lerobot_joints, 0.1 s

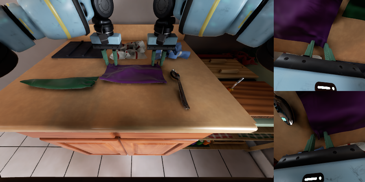R joints 145 14 -101 63 109 -93 49, 630 -98 918, 0 0 -100, 2 100 0, 30. L joints 142 17 -95 63 103 -97 44, 635 124 918, 0 2 -100, 4 100 2, 33. Torso joints 262. Base. Head 0 49. Camera 235 0 1159, 66 0 -75, 0 -100 0
{"right_j1.pos": 144.8, "right_j2.pos": 14.0, "right_j3.pos": -100.9, "right_j4.pos": 62.8, "right_j5.pos": 108.8, "right_j6.pos": -93.2, "right_j7.pos": 48.9, "right_grip.pos": 27, "left_j1.pos": 141.6, "left_j2.pos": 16.9, "left_j3.pos": -95.0, "left_j4.pos": 63.0, "left_j5.pos": 102.9, "left_j6.pos": -97.3, "left_j7.pos": 43.8, "left_grip.pos": 30, "t1.pos": 261.6, "forward.pos": 0.0, "left.pos": 0.0, "turn_left.pos": 0.0, "pan.pos": 0.0, "tilt.pos": 48.6}

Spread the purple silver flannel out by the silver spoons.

{"right_j1.pos": 144.5, "right_j2.pos": 14.1, "right_j3.pos": -100.9, "right_j4.pos": 63.2, "right_j5.pos": 108.6, "right_j6.pos": -92.8, "right_j7.pos": 49.1, "right_grip.pos": 27, "left_j1.pos": 141.3, "left_j2.pos": 17.1, "left_j3.pos": -95.0, "left_j4.pos": 63.3, "left_j5.pos": 102.7, "left_j6.pos": -97.0, "left_j7.pos": 44.0, "left_grip.pos": 30, "t1.pos": 261.6, "forward.pos": 0.0, "left.pos": -0.1, "turn_left.pos": 0.0, "pan.pos": 0.2, "tilt.pos": 48.6}
